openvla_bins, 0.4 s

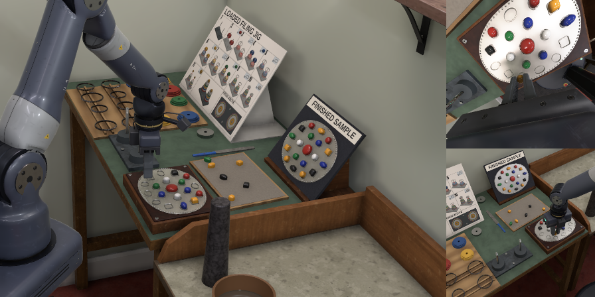R -182 54 1795, -7 88 47, 16 47 -87, 14. Camera 972, 7 -88 -47

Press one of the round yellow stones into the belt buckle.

124 131 127 129 129 128 0
